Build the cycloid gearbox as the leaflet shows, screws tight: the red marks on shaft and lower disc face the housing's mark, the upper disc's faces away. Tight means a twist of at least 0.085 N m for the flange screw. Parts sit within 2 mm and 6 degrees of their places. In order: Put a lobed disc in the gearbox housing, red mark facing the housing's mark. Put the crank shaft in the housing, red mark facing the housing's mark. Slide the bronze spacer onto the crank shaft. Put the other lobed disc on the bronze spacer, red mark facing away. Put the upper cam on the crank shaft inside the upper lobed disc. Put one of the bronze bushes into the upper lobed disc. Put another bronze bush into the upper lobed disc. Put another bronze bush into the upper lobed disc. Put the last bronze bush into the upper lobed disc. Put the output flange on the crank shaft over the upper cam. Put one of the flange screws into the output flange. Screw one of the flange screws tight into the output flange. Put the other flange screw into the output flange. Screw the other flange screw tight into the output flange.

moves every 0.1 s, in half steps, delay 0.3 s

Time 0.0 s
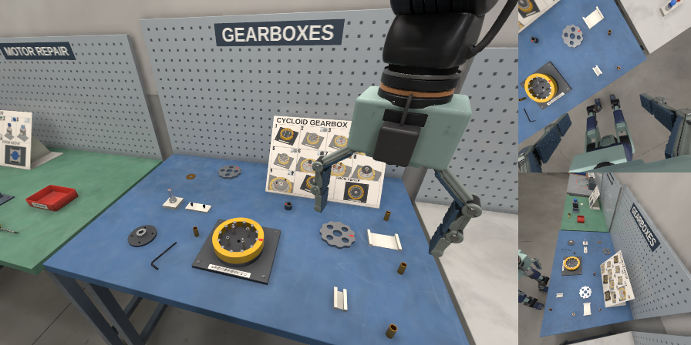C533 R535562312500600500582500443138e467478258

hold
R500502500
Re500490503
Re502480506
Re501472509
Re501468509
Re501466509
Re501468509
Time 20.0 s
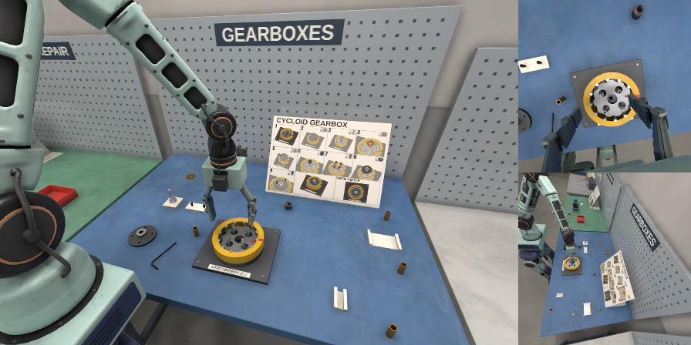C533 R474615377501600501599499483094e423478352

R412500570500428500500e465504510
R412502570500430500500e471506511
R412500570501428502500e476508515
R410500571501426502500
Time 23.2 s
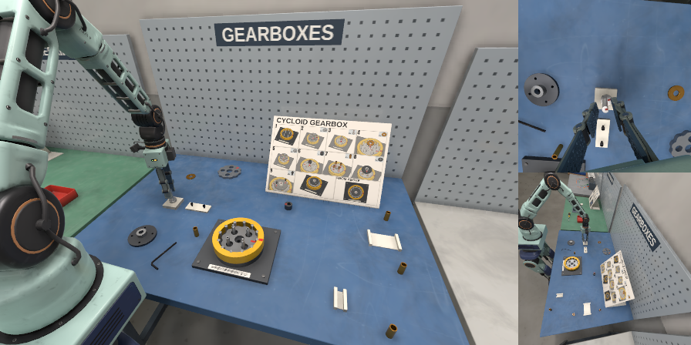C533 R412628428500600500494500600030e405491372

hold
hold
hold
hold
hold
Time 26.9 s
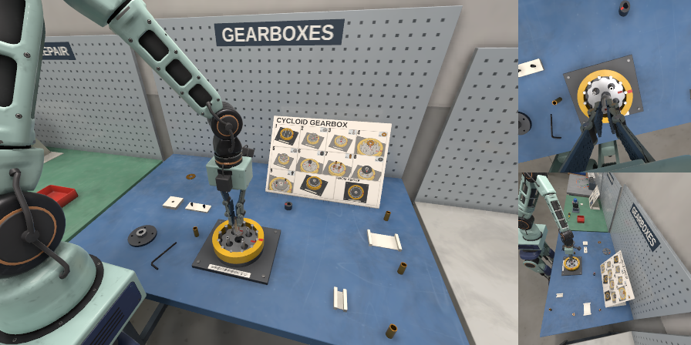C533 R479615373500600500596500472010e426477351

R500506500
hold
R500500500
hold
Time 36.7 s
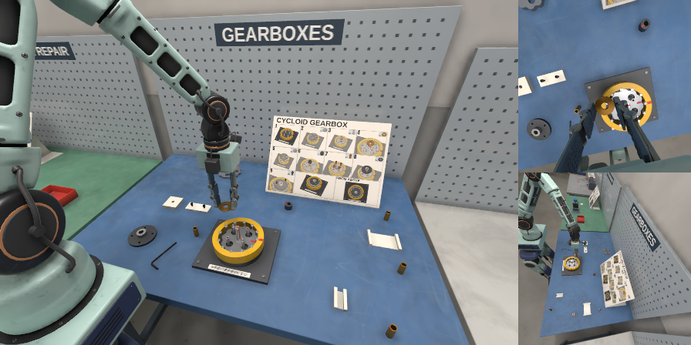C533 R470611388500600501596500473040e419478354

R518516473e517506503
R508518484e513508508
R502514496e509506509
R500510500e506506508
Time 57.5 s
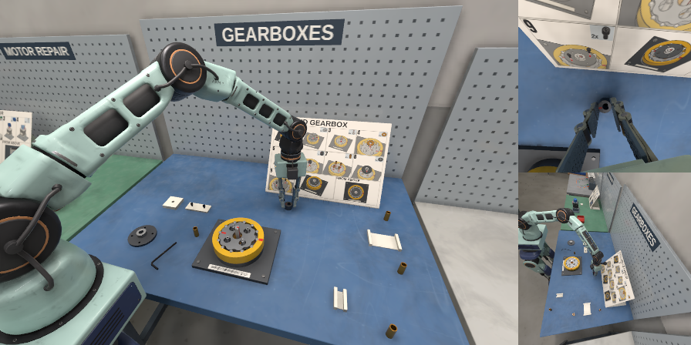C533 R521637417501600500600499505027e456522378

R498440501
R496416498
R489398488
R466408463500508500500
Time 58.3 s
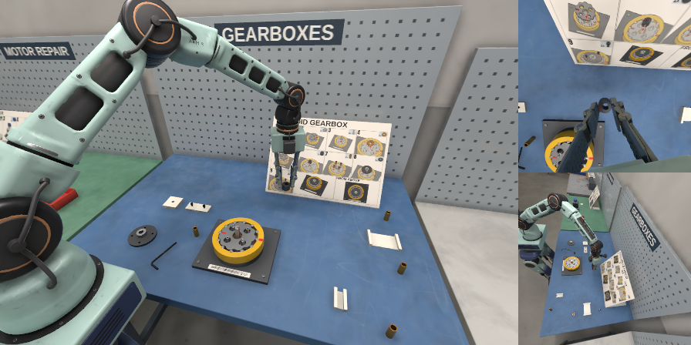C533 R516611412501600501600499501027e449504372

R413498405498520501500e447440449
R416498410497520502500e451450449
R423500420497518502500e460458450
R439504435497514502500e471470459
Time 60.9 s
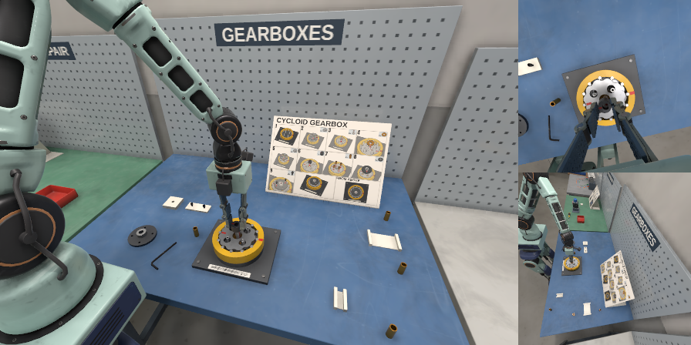C533 R478617373501600500596500474027e428478353

R500510500
R500508500
R500508500
R500510500
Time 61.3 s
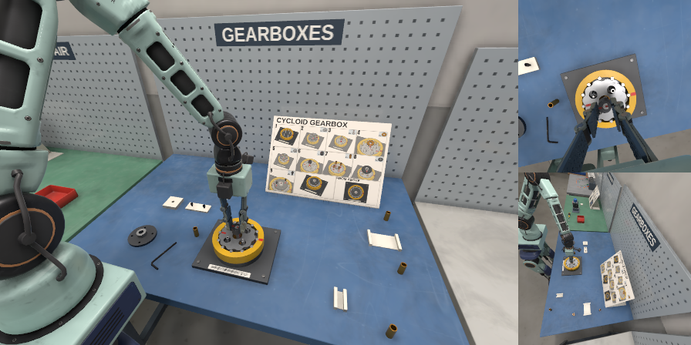C533 R478619373500600501596500474027e429480354

R500512500
R500510500
R500510500
R500510500
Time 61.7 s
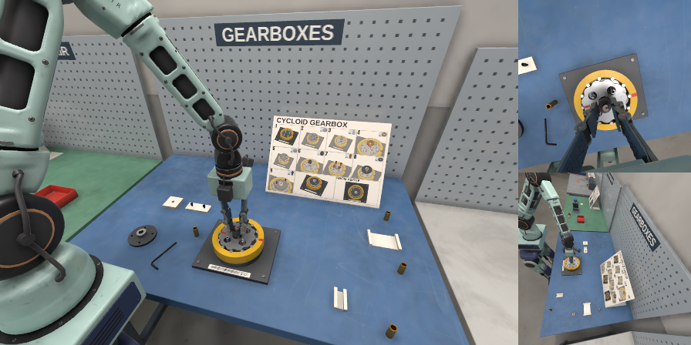C533 R478622373501600501596500474027e430481355

R500510500
R500508500
R500506500
hold
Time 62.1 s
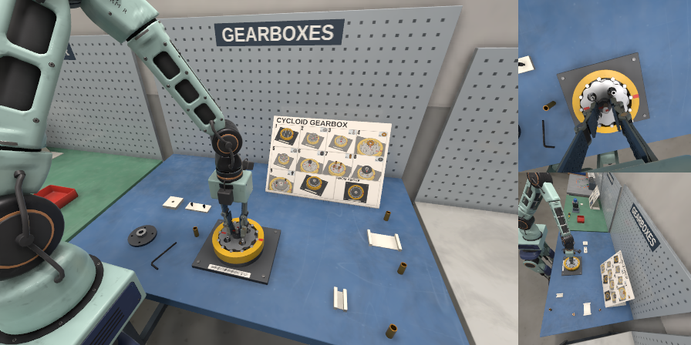C533 R478624373501600501596500474027e432482356

hold
hold
R500500500500502500510
R500500500500502500509
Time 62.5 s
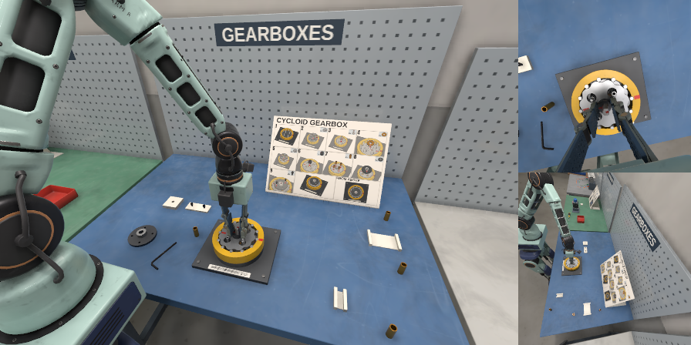C533 R478626373501600501596500474027e432482357

hold
hold
R500492500
R500478500
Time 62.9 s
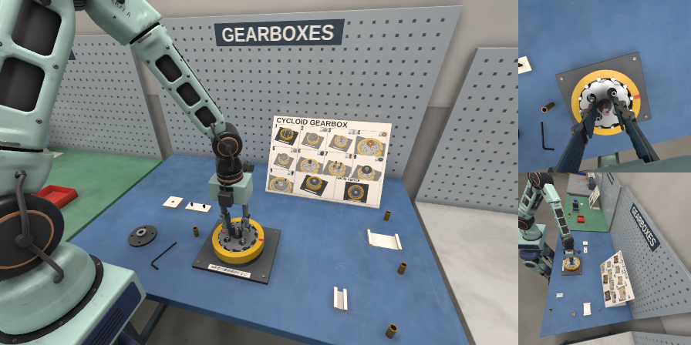C533 R478626373501600501596500473037e432482357

R498464501
R498456501
R489454505500500500496
R469458512500502500500
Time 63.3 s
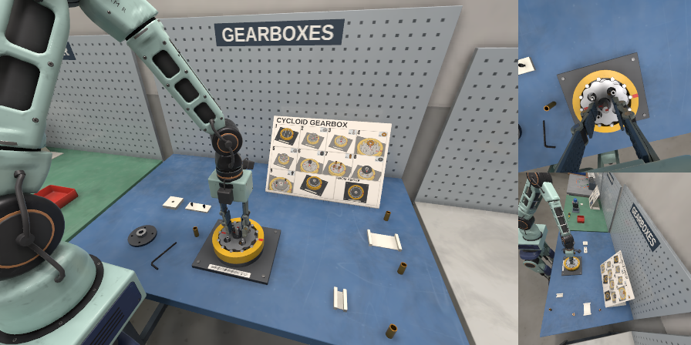C533 R478622373501600501596500473036e431481356

R440470523500512500500
R415484533498524501500e439488490
R403496539498532501500e437494498
R397502541500532500500e440496498
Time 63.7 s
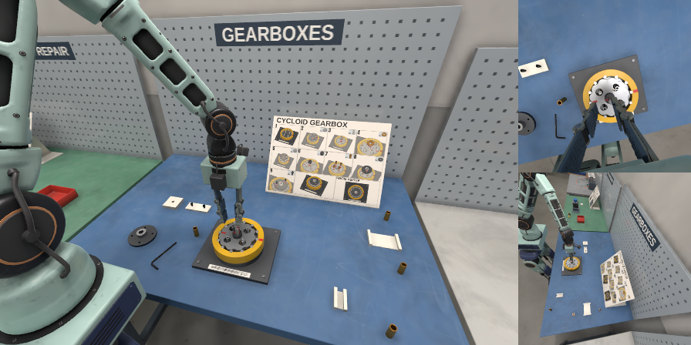C533 R474613375501600501596500471032e424476350

R406512537501528502500
R422528531501522502500
R447542523500514503500
R474550509
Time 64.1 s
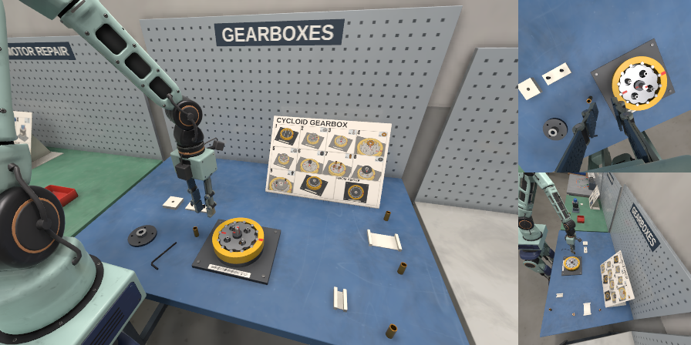C533 R452612384501600501587500451032e411474348

R493548500
R500536500
R500524500
R500514500502500499500
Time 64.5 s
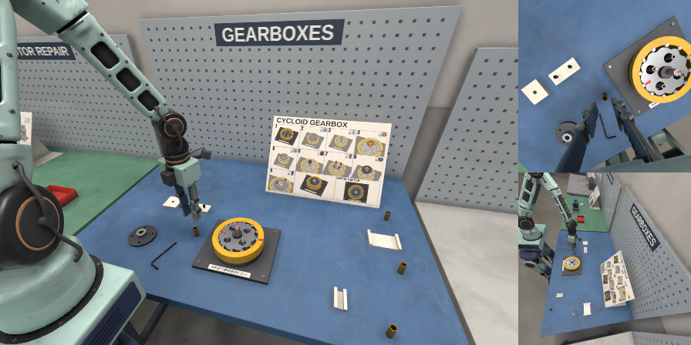C533 R443622388500600500582500443032e406478355

R500510500
R500506500
R502504499
hold
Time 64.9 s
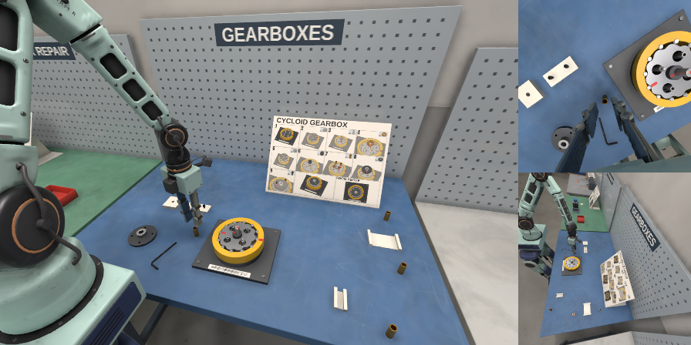C533 R443627388500600501582500443032e409481359

R500500500
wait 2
R500512500
R500524500
R500528500
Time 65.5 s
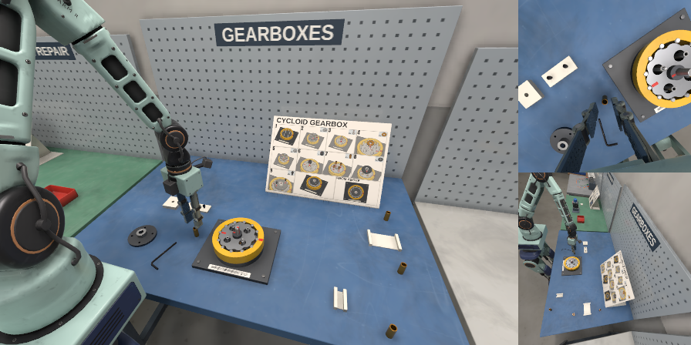C533 R443627388500600501582500443032e409481360

R500526500
R500520500
R500514500
hold
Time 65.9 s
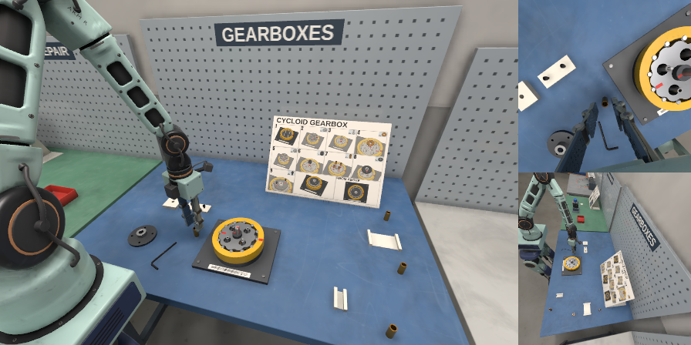C533 R443631388500600501582500443032e411483363

hold
hold
R500500500500500500475
hold
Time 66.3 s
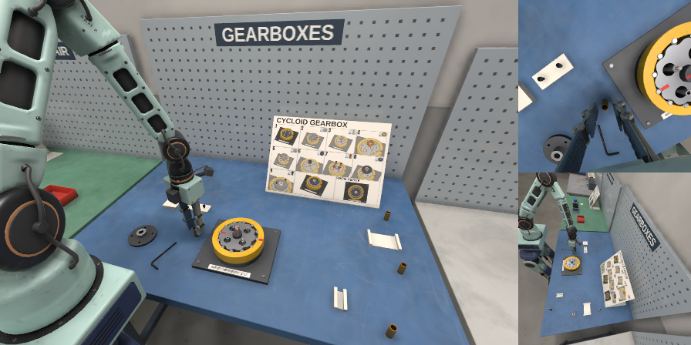C533 R443635388500600501582500443032e413485365

hold
hold
hold
hold
hold
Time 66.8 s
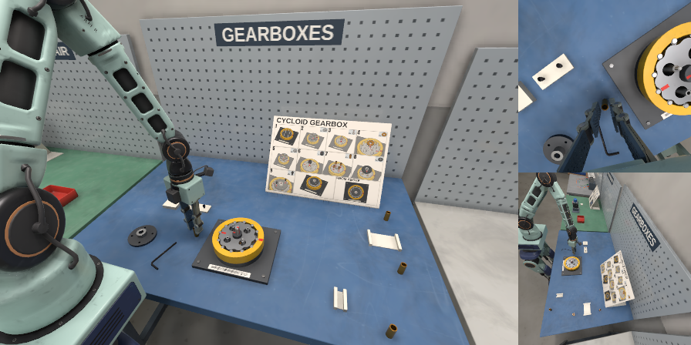C533 R443635388500600501582500443015e414485365

hold
R500488500
R500472500
R500458500
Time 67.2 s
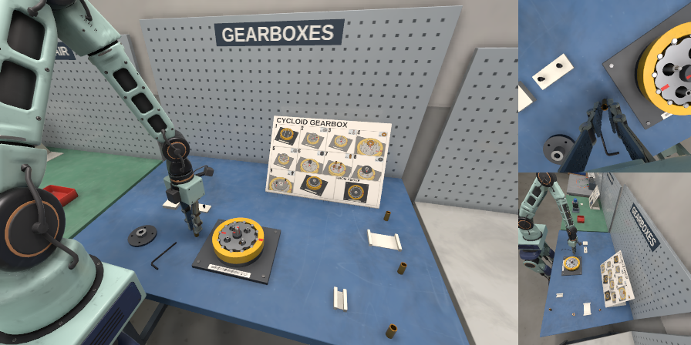C533 R443635388500600501582500443014e414485365

R500448500
R501426502
R507408500498502501500
R536408492498510501500e487466436
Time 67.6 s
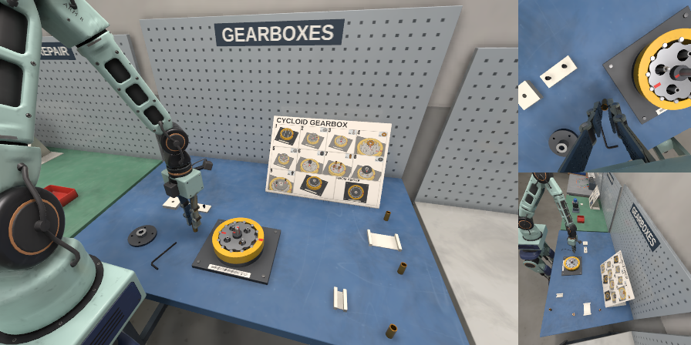C533 R443628388500600501582501443014e411482361

R569426483500520500500
R595458479500530500500
R612486475497536500500
R615500475499536498500
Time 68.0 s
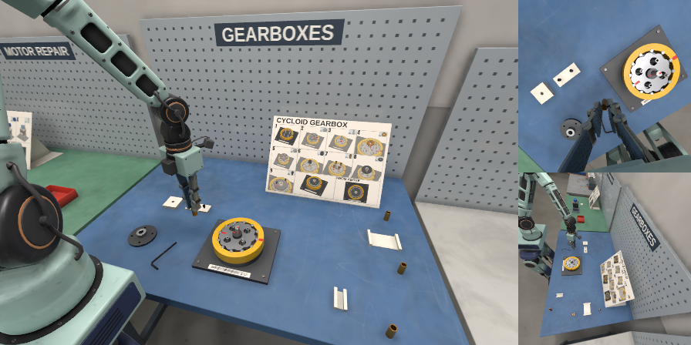C533 R446611387500600501581501441014e406474347

R608504475499534498500
R585506479500530497500
R563510485500526497500
R546518489
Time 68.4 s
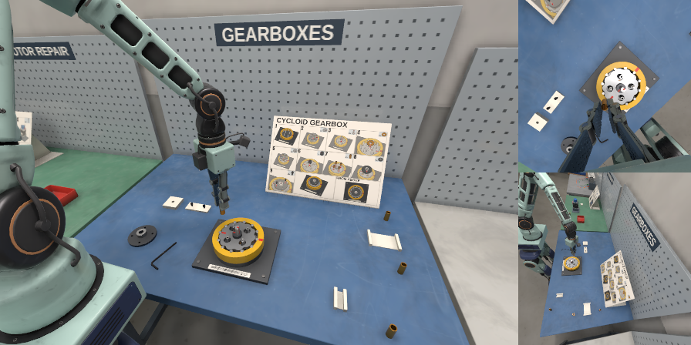C533 R471606381499600501561501421014e414475350

R533528491499504498500e524522530
R519532496e519520526
R504528499e512514516
R500520500502500499500e507508510
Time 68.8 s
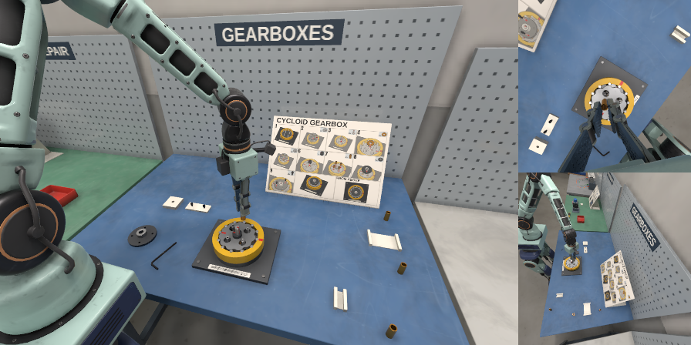C533 R484609377500600501549500413014e422479356

R500514500
R500510500
R500506500
hold
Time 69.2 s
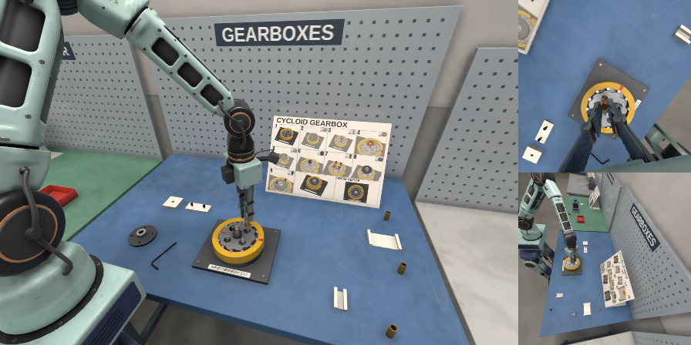C533 R486614377501600501549500413014e425483360

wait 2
R500502500
R500506500
R500510500
R500510500
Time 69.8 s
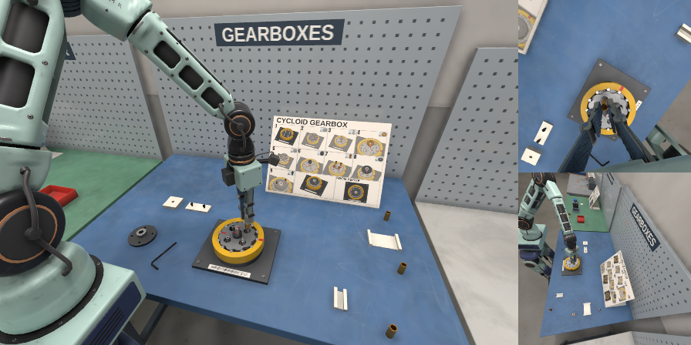C533 R486616377501600501549500413014e425483361

R500510500
R500500500
hold
hold
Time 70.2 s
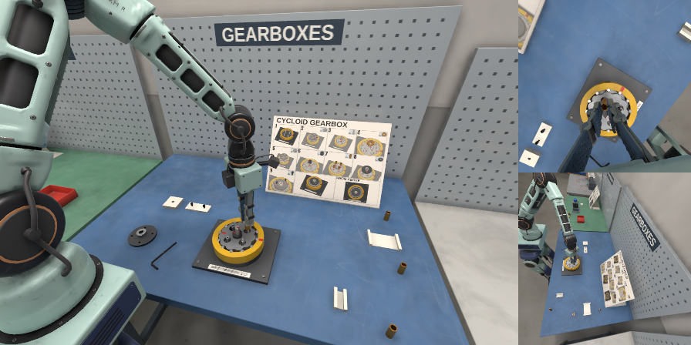C533 R486617377500600501549500413014e426484362

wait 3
R500498500
R500494500
hold
hold
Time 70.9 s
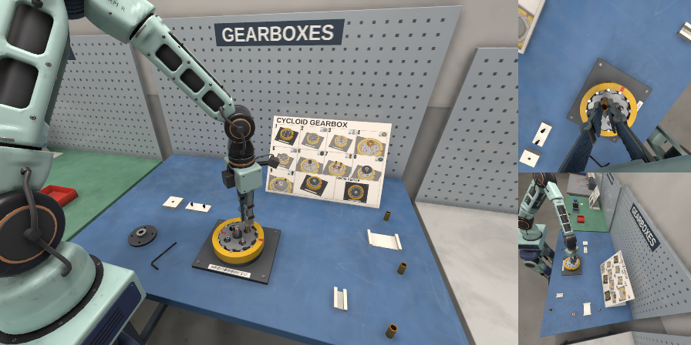C533 R486617377501600501549500413014e426484362

R500500500
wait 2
R500504500
R500510500
R500512500
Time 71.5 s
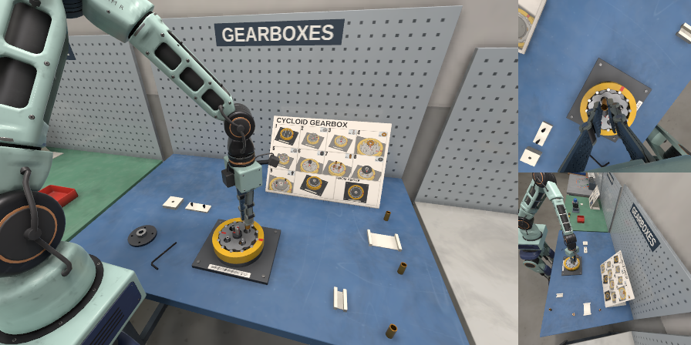C533 R486616377501600501549500413014e426484361

R500500500
hold
hold
hold
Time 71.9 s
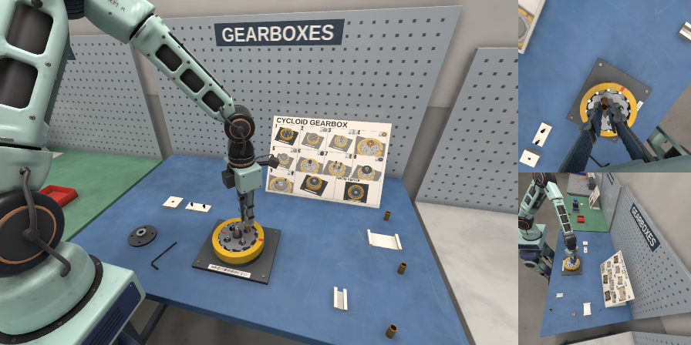C533 R486617377501600501549501413014e426484362

hold
hold
R500498500
R500494500
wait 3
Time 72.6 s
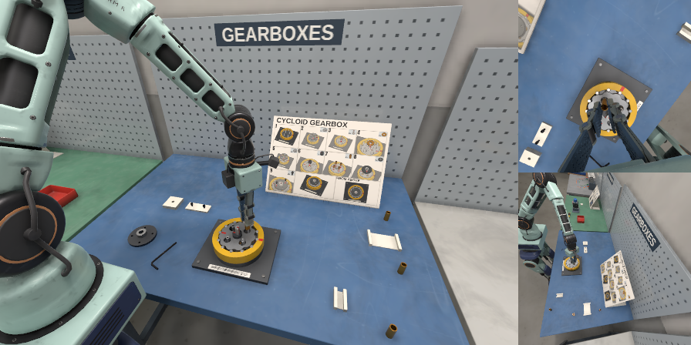C533 R486617377501600501549500413014e426484362

R500502500
R502506499502500499500
R502510499
R499512498
R498512501
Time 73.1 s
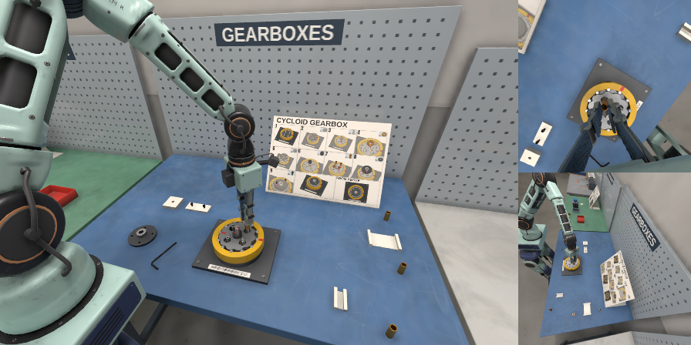C533 R486617377501600501549501413014e426484361

R500510500
R500510500
R500510500
R500510500
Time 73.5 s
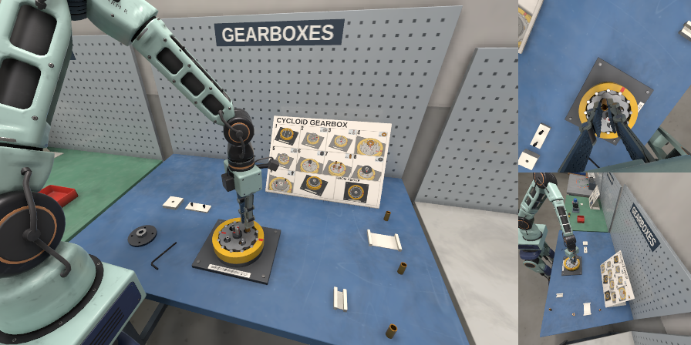C533 R486619377501600501549501413014e427485362

R500510500
R500512500
R498510501
R500510500
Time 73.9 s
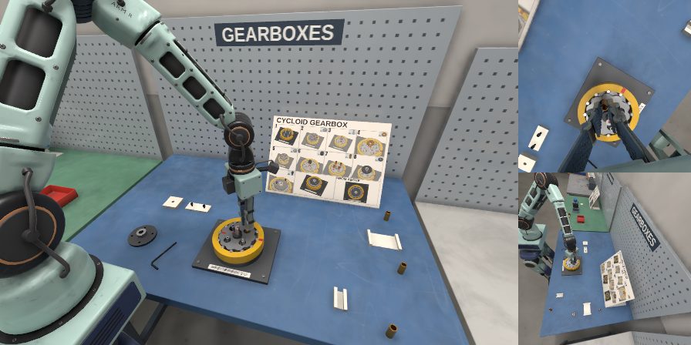C533 R486622377501600502549501413014e428486363

R500510500
R500512500
R500510500
R500508500
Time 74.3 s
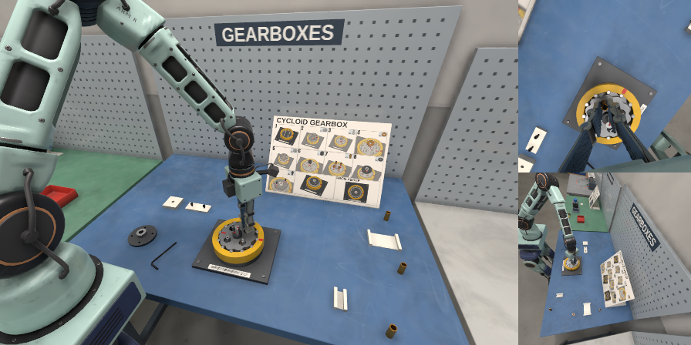C533 R486624377501600502549501413014e429487364

hold
hold
hold
R500500500500500500510
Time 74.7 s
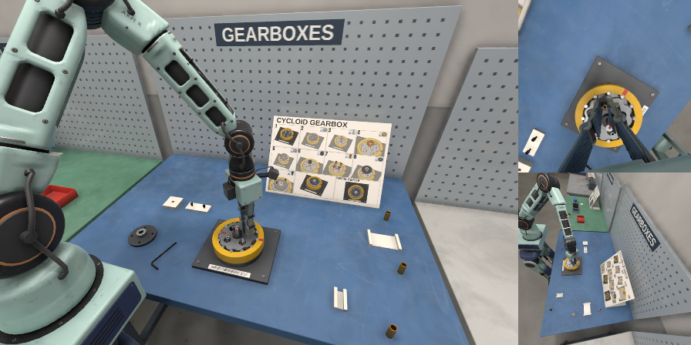C533 R486626377501600502549501413014e431488365

R500500500500500500509
hold
hold
R500490500
R500474500
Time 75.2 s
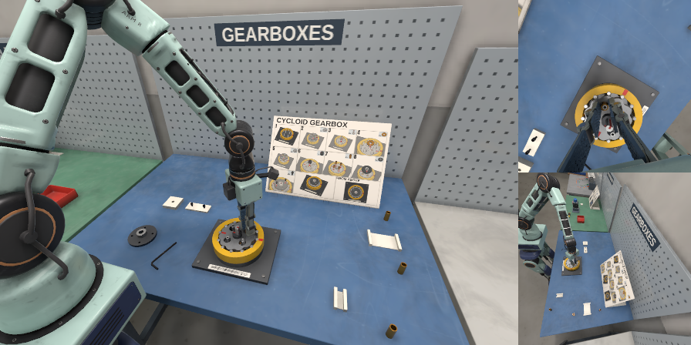C533 R486626377501600502549501413020e431488365

R498460501
R500454500
R513454491500500500509
R536458472
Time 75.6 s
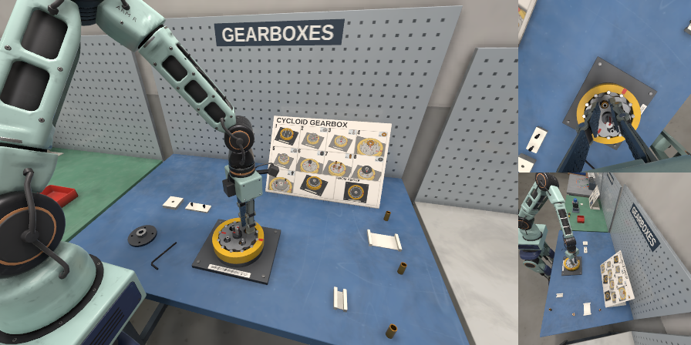C533 R486623377501600502549501413023e429486364

R561472452500502503500
R585486433e553510495
R593498424498502501500
R595502423
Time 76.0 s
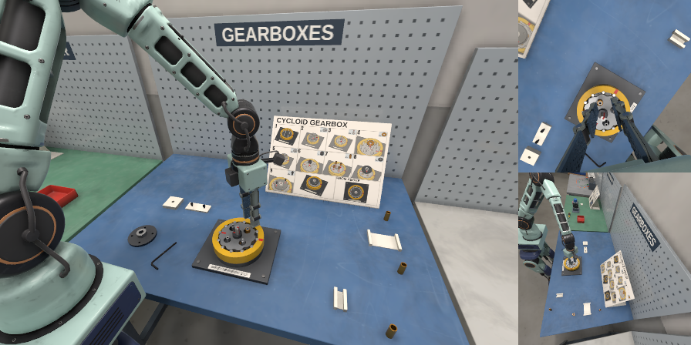C533 R489614374502600502549501413031e427482358

R595502423499502498500
R597500422499504498500
R595500423
R597500422e574536480
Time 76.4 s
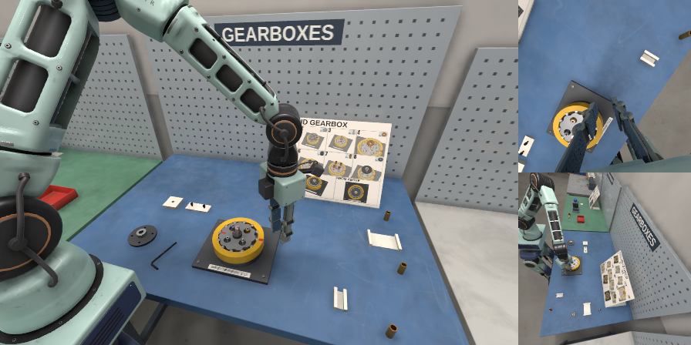C533 R511612356500600501547501412032e441485357

R598502421500502500500e574542477
R595502423e574542470
R597500422500504497500e574546462
R597500422
